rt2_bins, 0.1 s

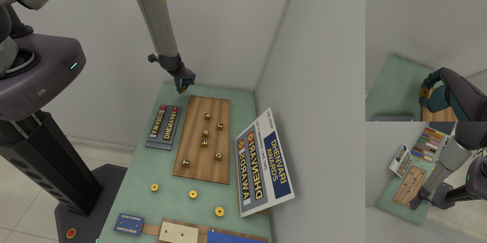R 395 389 77, 0 0 -100, 30 95 0, 20, tips 15 30 125, 24 64 126, 6 64 126, -10 41 57, -21 40 53. Base. Camera 546 -294 610, -14 67 -73, 98 22 1

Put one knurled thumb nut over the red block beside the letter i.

0 126 113 129 128 128 135 241 128 128 128 128 128 128 128 128 128 128 128 128 128 128 128 128 128 128
